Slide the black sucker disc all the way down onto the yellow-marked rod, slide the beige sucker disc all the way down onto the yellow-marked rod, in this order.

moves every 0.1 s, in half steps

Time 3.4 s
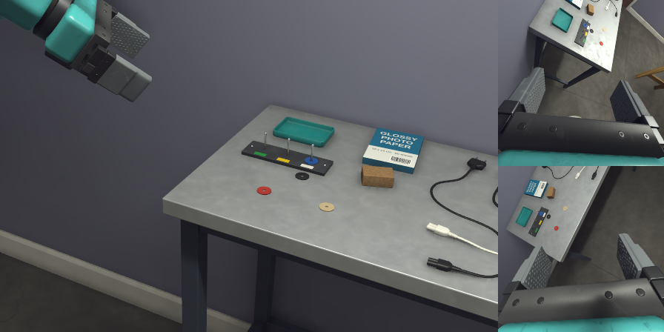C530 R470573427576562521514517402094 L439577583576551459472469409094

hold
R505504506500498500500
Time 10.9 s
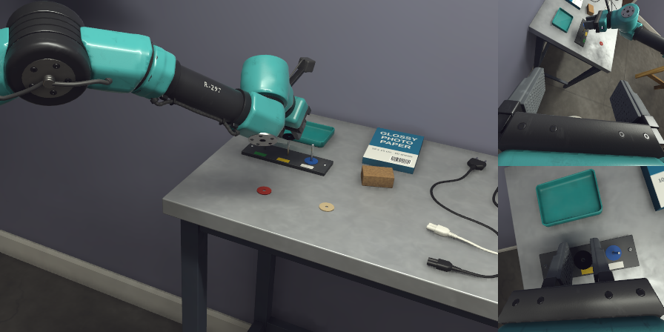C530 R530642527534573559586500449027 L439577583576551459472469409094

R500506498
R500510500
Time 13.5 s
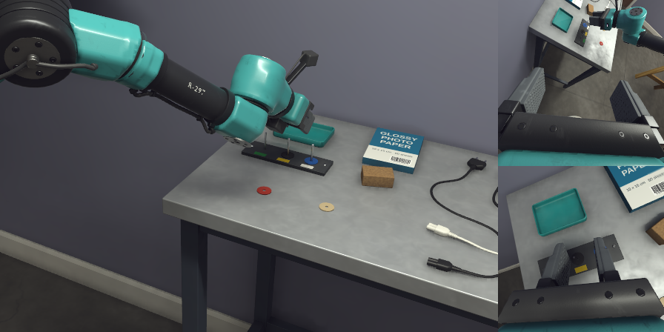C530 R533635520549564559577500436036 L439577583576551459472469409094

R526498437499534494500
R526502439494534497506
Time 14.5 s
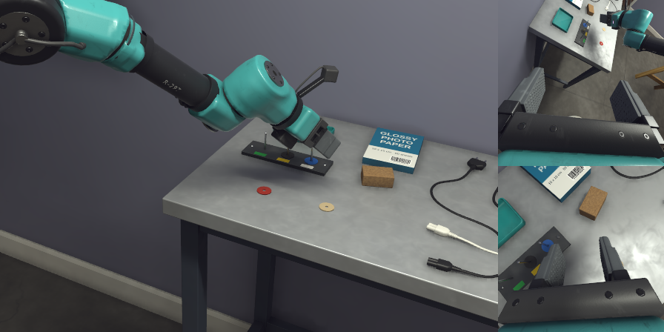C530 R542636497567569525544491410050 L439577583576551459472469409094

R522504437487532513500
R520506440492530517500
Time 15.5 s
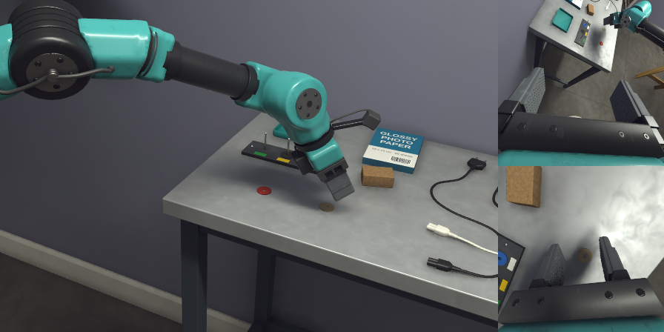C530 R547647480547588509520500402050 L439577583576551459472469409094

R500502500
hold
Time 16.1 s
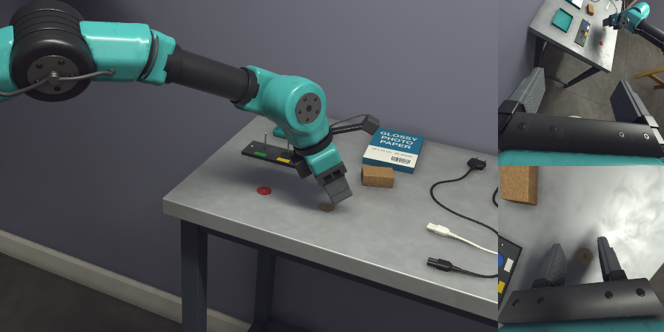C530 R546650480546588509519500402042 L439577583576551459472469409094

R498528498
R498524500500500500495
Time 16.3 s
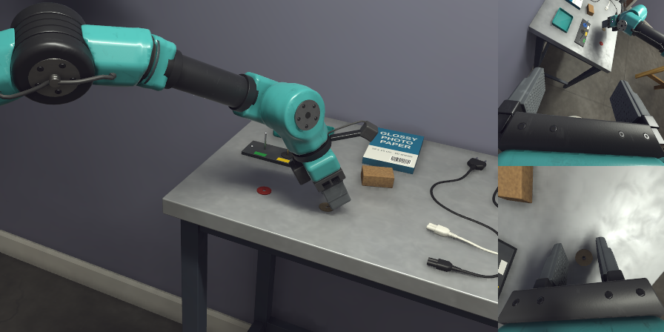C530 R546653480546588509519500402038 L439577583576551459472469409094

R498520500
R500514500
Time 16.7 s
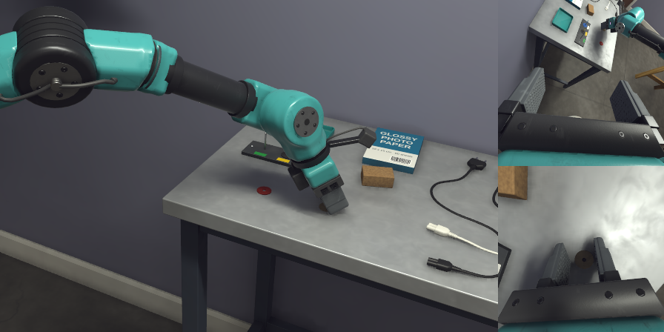C530 R546655480546588509519500402037 L439577583576551459472469409094

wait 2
R500500498500500500496
hold
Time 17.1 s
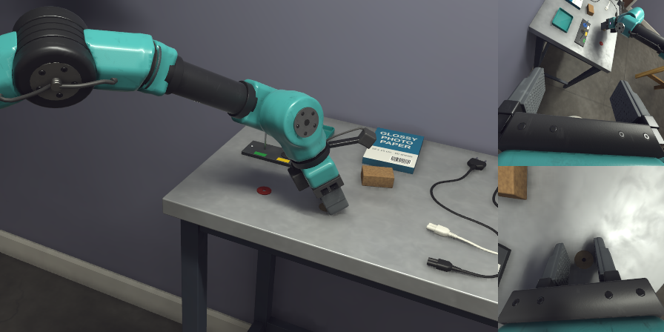C530 R546655480546588509519500402036 L439577583576551459472469409094

R500500500500500500496
R500500500500500500496
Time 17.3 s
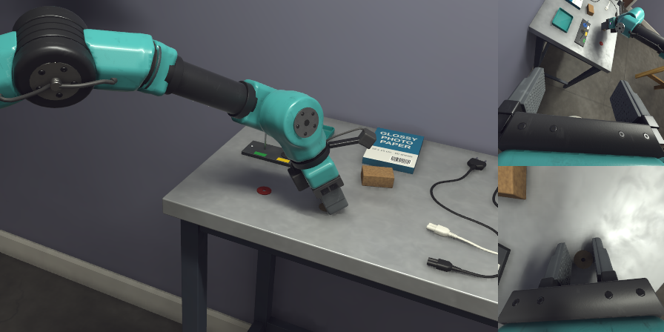C530 R546655480546588509519500402032 L439577583576551459472469409094

hold
R502500500500500500496
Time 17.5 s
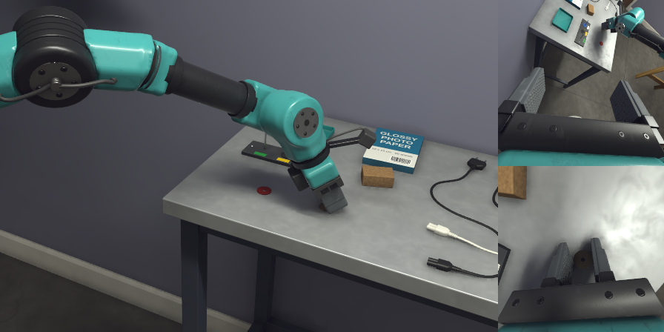C530 R546655480546588509519500402029 L439577583576551459472469409094

hold
R500502500500500500496
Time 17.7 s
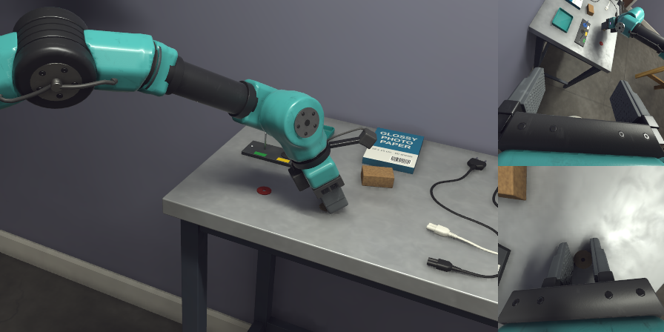C530 R546655480546588509519500402027 L439577583576551459472469409094

hold
R500500500500500500496
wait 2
R498492504
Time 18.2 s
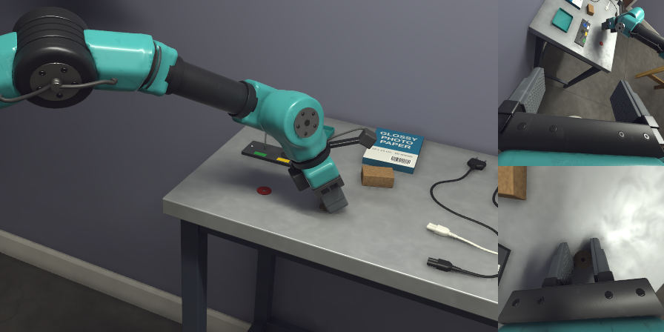C530 R546655480546588509519500402027 L439577583576551459472469409094

R497480510
R494460517
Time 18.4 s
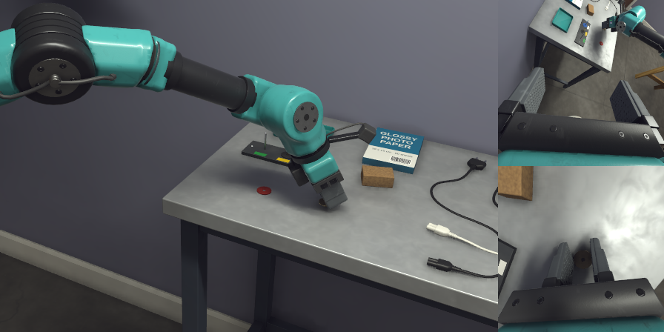C530 R546652481546588509519500402027 L439577583576551459472469409094

R491446525500498500500
R485436546500494500500
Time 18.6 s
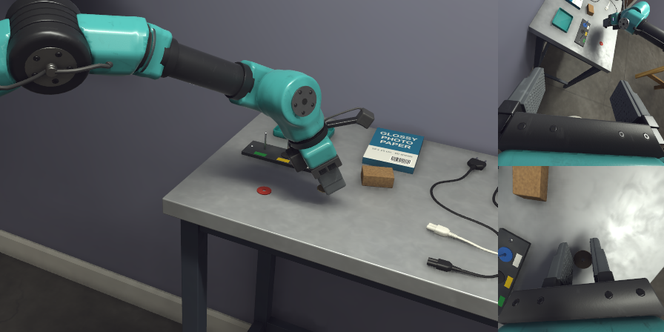C530 R544646485546588510520500402027 L439577583576551459472469409094

R480440564500490500500
R474462583500486500500
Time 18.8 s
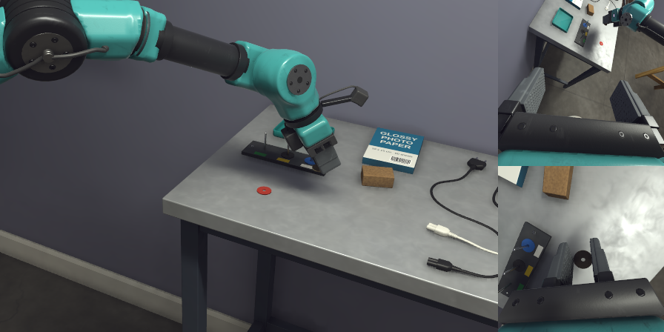C530 R542640493546588512524500403027 L439577583576551459472469409094

R471486591500484500500
R471498593500484500500
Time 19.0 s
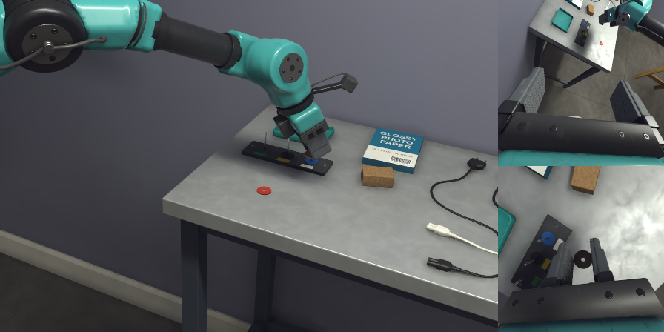C530 R539639503545588514530500405027 L439577583576551459472469409094

R473500587500484500500
R476502575500488500500
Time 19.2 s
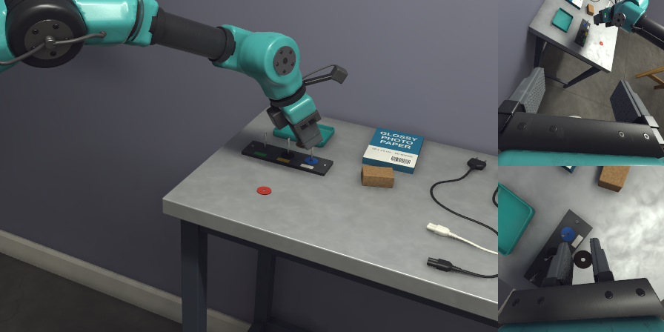C530 R536639512544588517536500407027 L439577583576551459472469409094

R479502567500490500500
R482502558
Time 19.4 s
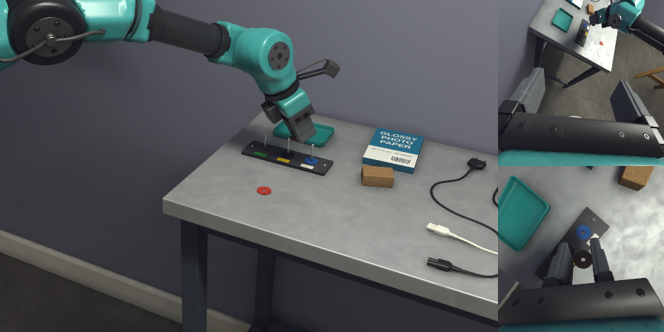C530 R534639519544588518539500408027 L439577583576551459472469409094

R485504548500496500500
R488510535
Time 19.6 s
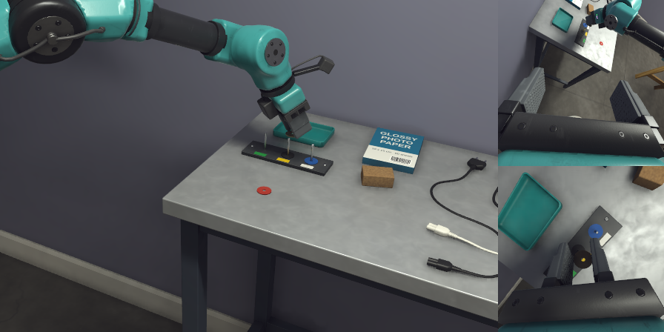C530 R532640524543588518540500408027 L439577583576551459472469409094

R491516525
R495516513
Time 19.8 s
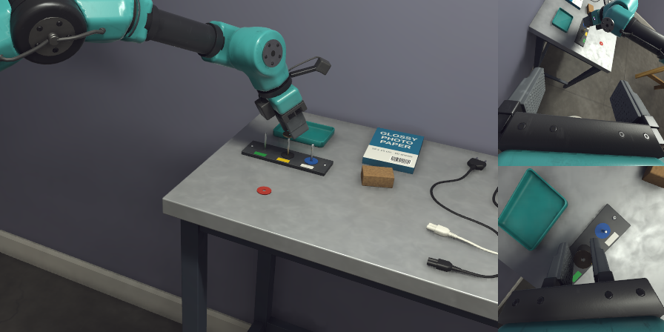C530 R531642526543588518540500408027 L439577583576551459472469409094

R498512504
hold
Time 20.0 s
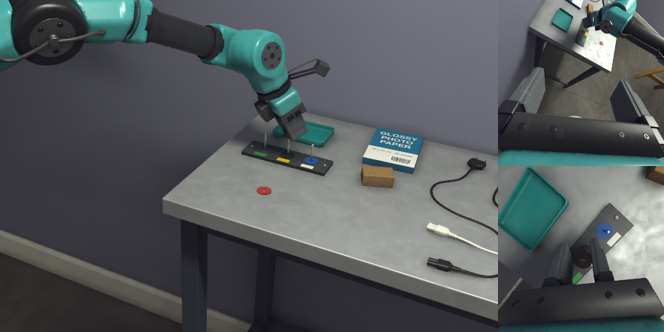C530 R531643526543588518540500408027 L439577583576551459472469409094

R500502500
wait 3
R500502498
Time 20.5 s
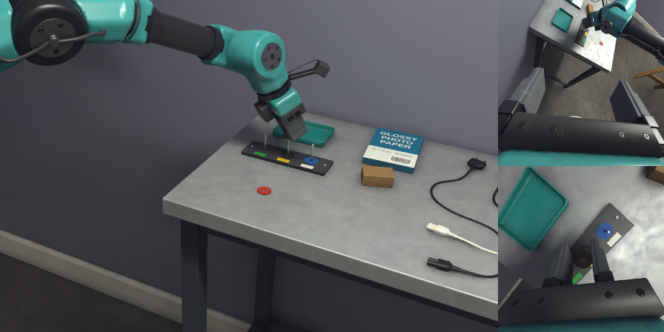C530 R531643526543588518540500408027 L439577583576551459472469409094

R500504498
R502506500
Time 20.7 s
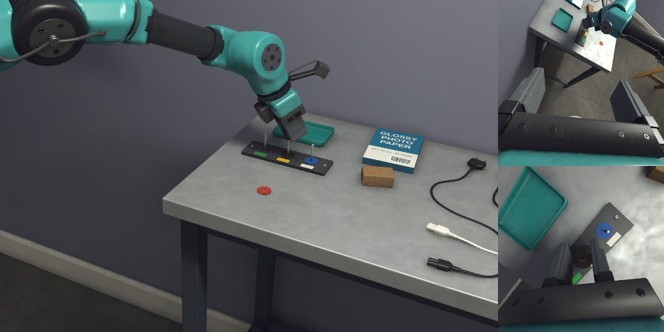C530 R531643526543588518540500408027 L439577583576551459472469409094

R502510500
R500516500
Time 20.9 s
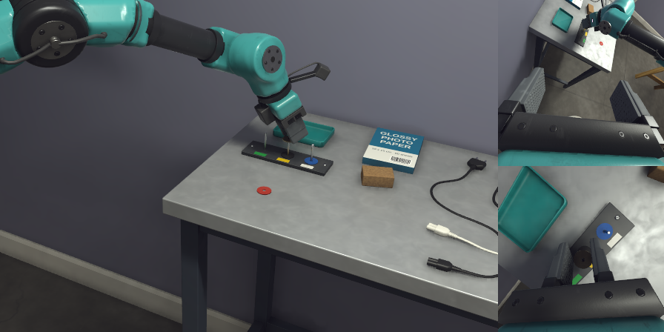C530 R531645526543588518540500408027 L439577583576551459472469409094

R500522500
R500526500
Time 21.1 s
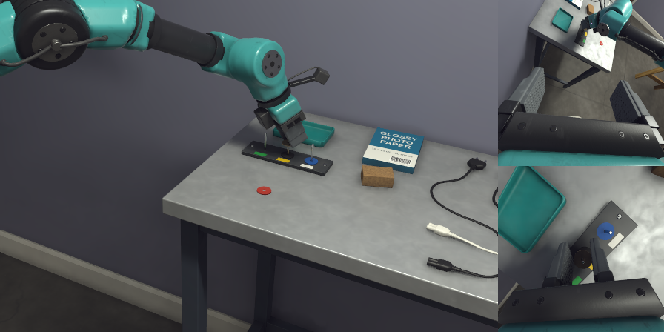C530 R531647526543588518540500408027 L439577583576551459472469409094

R500526500
R500526500
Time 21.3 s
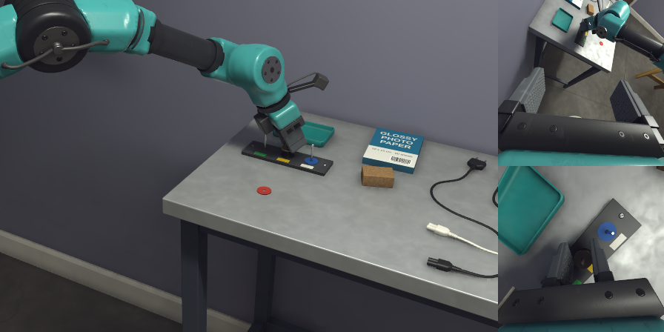C530 R531650526543588518540500408027 L439577583576551459472469409094

R500522500
R500514500
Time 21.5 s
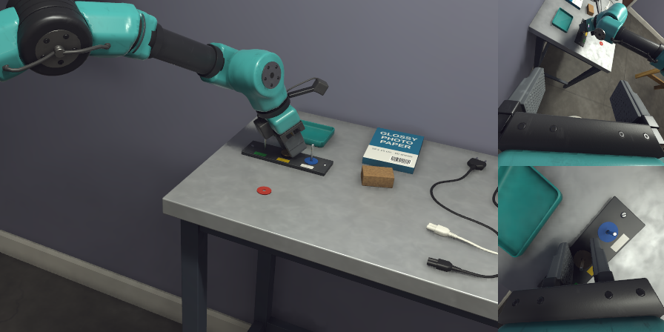C530 R531652526543588518540500408027 L439577583576551459472469409094

R500506500
hold
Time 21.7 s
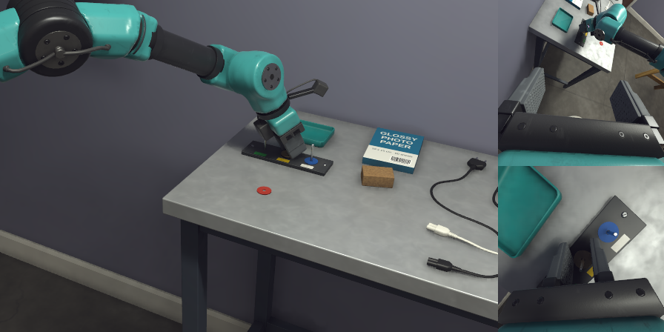C530 R531653526543588518540500408027 L439577583576551459472469409094

hold
R500500500500500500510
R500500500500500500509
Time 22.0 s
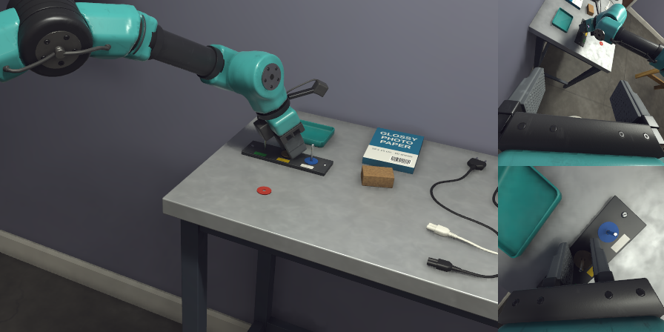C530 R531653526543588518540500408030 L439577583576551459472469409094

hold
hold
hold
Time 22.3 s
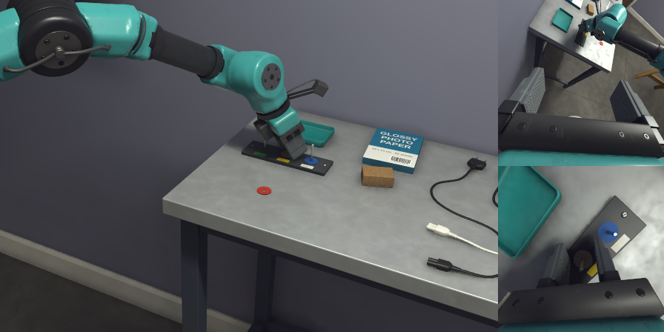C530 R531653526543588518540500408036 L439577583576551459472469409094

R500492500
R500480500
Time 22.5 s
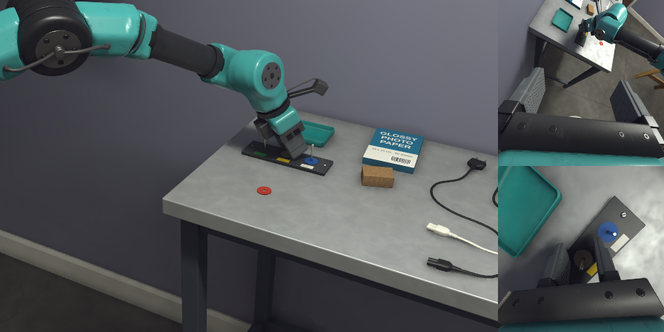C530 R531652526543588518540500408036 L439577583576551459472469409094

R500460500
R498442500500500500509
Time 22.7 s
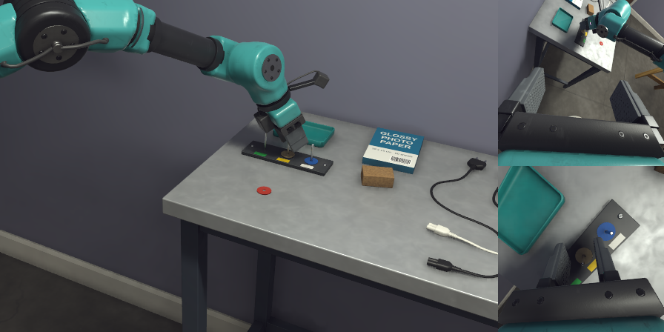C530 R531647526543588518540500408036 L439577583576551459472469409094

R489424495
R479416490500500500523
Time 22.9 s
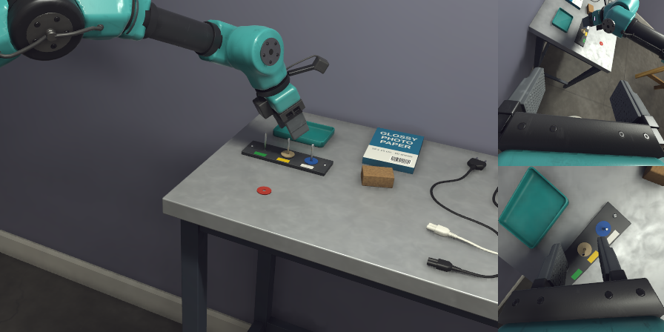C530 R530638525544588518540500408049 L439577583576551459472469409094

R458418482
R443432478500500502516
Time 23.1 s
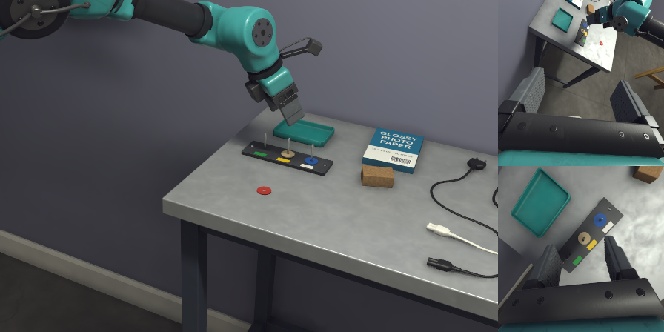C530 R524629523544588518540500408066 L439577583576551459472469409094

R445444475
R456458480
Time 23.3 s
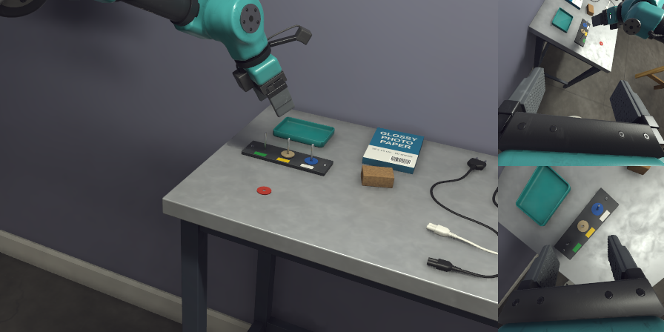C530 R519624520543588519540500408070 L439577583576551459472469409094

R469470487
R479482492
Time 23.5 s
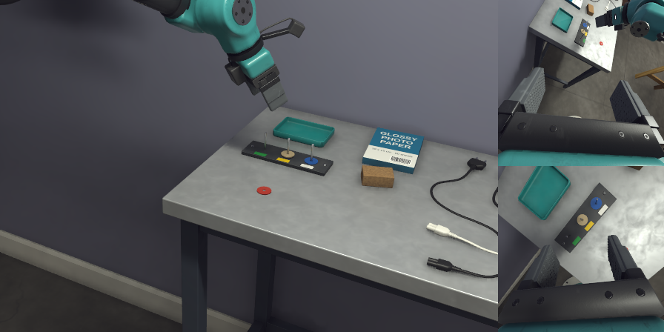C530 R516621519543588518540500408070 L439577583576551459472469409094

hold
R498498498
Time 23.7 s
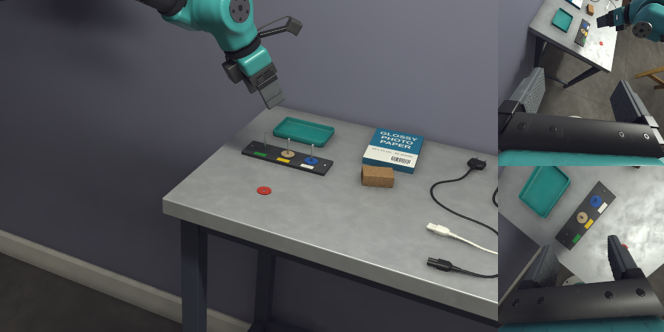C530 R515620519543588519540500408070 L439577583576551459472469409094

hold
hold
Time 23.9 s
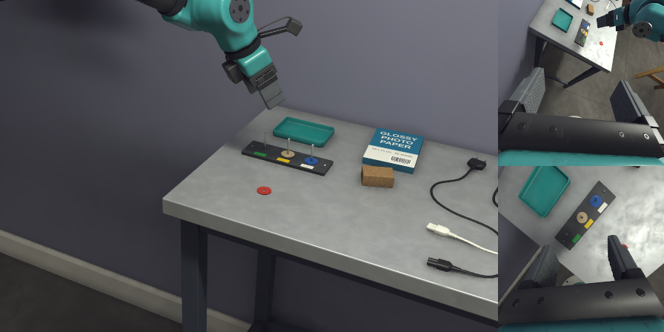C530 R515620519543588519540500408070 L439577583576551459472469409094

hold
hold
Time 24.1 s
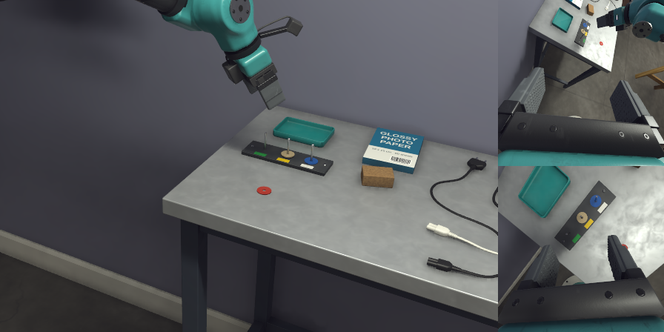C530 R515620519543588519540500408070 L439577583576551459472469409094

hold
hold
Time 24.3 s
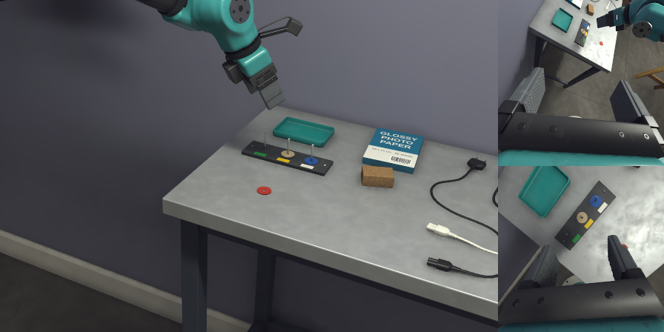C530 R515620519543588518540500408070 L439577583576551459472469409094

done
